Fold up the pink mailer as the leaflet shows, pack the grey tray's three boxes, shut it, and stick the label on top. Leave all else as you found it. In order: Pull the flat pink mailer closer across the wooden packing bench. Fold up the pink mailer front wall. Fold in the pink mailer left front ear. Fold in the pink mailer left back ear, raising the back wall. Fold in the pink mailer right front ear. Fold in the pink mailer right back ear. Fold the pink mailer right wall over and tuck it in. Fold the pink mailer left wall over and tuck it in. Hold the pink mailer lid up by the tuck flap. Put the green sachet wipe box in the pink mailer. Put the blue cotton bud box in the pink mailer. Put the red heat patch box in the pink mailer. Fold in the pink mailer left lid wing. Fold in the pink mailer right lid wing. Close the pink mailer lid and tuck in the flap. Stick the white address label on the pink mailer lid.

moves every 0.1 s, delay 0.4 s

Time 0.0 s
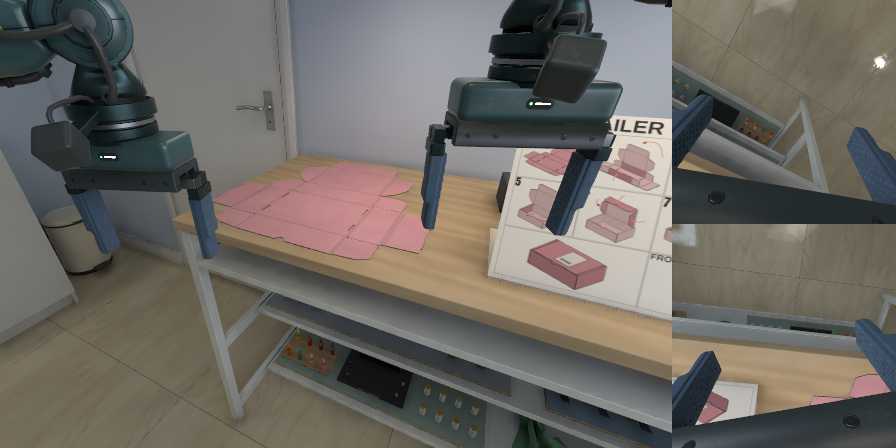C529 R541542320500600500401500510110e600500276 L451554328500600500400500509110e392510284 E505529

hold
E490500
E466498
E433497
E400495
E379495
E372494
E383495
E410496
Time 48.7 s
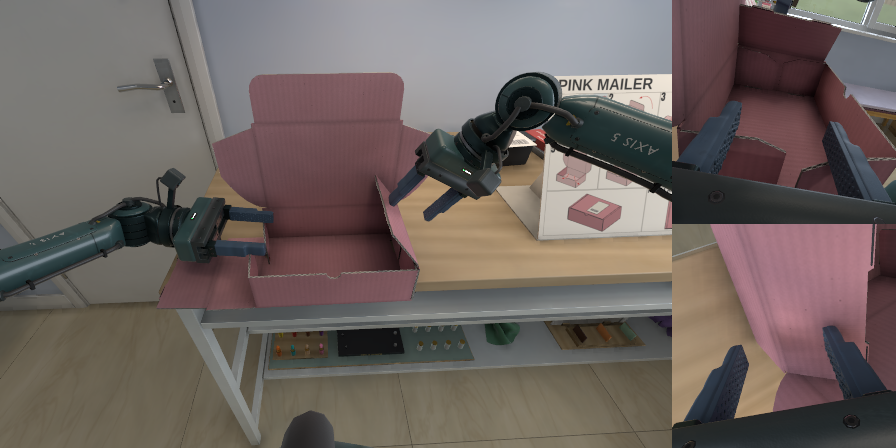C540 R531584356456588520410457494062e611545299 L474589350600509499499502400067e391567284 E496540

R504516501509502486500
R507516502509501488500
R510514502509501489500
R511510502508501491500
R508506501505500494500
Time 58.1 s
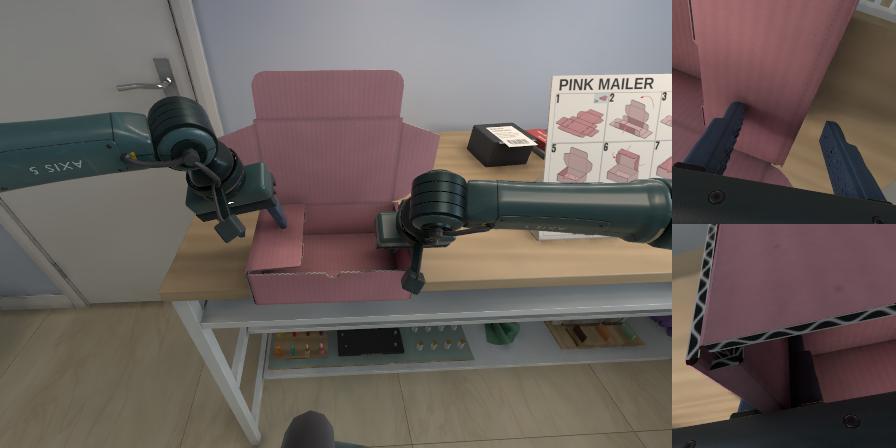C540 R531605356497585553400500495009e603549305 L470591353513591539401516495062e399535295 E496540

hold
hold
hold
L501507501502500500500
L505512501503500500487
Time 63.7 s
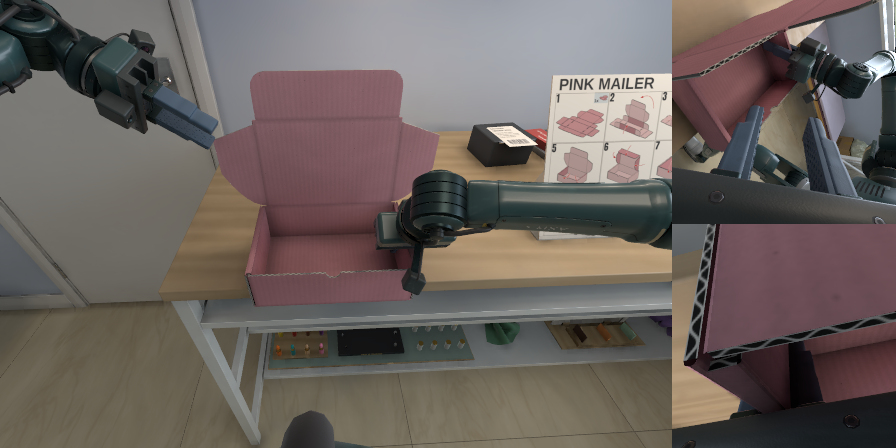C540 R531605356497585553400500494009e604549305 L459547355588548496544417467034e390537287 E496540

L507497513449490488500
L506497512449490488500
L507497512449490488500
L507496512449490488500
L506497512452491489500
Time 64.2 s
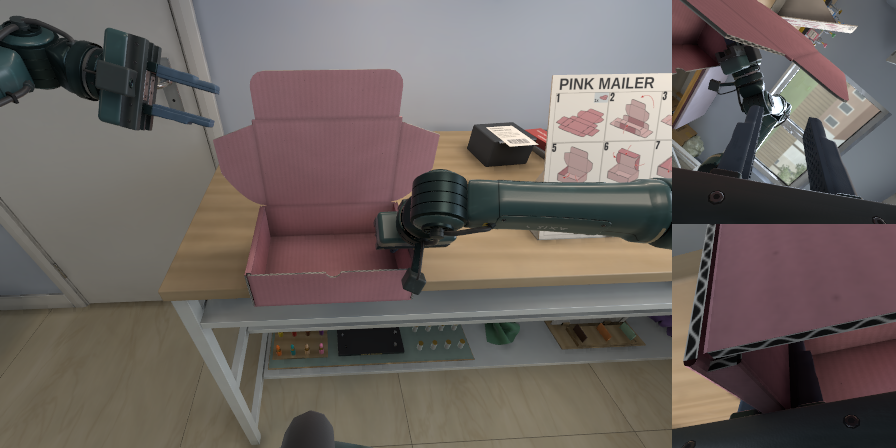C540 R531605356497585553400500494009e603549305 L461542362597524497521422558034e394537291 E496540

L503498508470495493500
hold
hold
hold
L511501502499499500490
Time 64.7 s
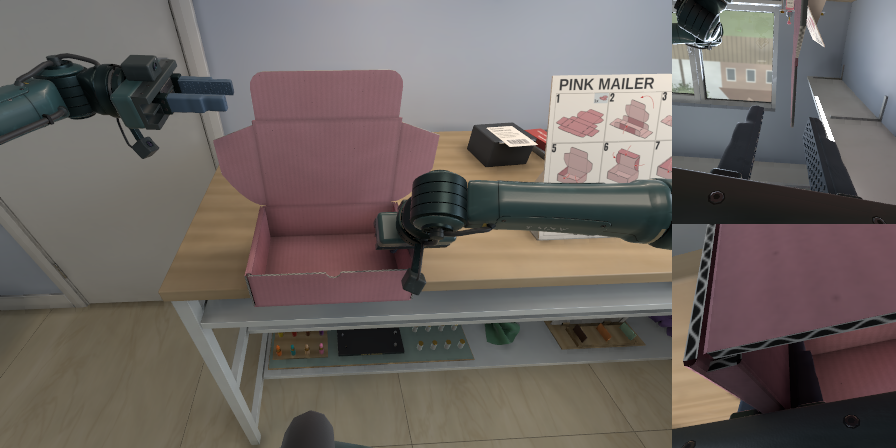C540 R531605356497585553400500494009e603549305 L464540368600501504496497600034e395540292 E496540

L522500503498499500478
L523500502498499500500
L517500501499500500479
L509500501500500500500
hold
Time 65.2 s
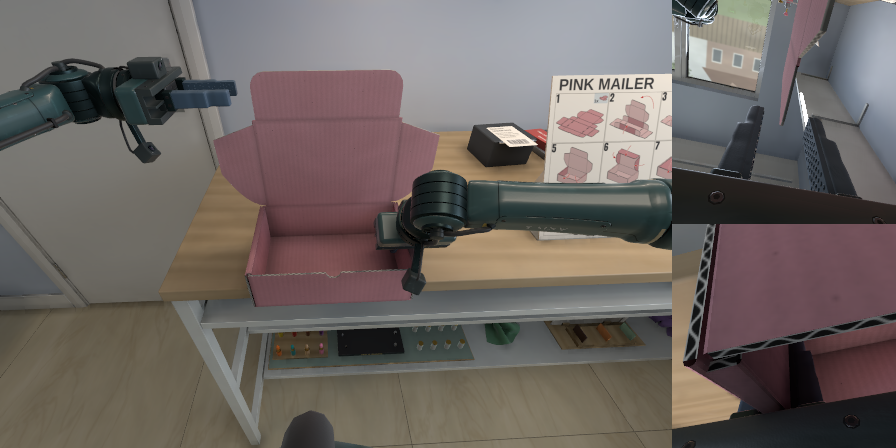C540 R531605356497585553400500494009e604549305 L468540369600500505495501600025e397540293 E496540

hold
hold
hold
L501501499503500500500
L501502494521500501500e495502497
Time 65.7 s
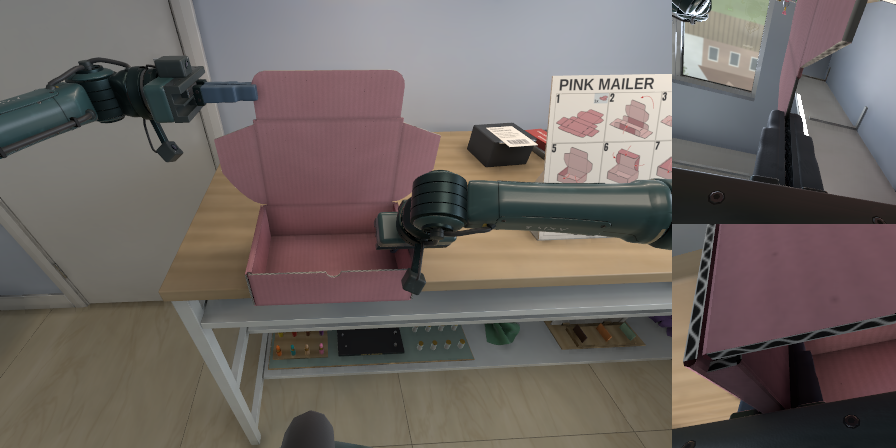C540 R531605356497585553400500495009e604549305 L473539369600500505495502600002e398540294 E496540

L502504489541500502500e490507492
L502506486551499503500e487511490
L502509485555499503500e487514490
L501512487556499503500
L500515489556499504500
L500517492555499504500
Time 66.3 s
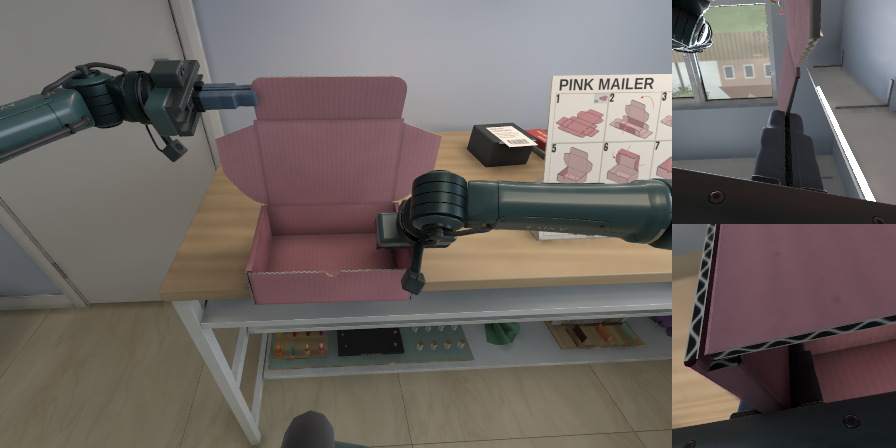C540 R531605356498585553400500496009e603549305 L474541365600499505495455589002e394543292 E496540

L500518495555498503500
L500519499554498503500
L500519503554498503500
L500518507554498502500e507518502
L500516509554499502500
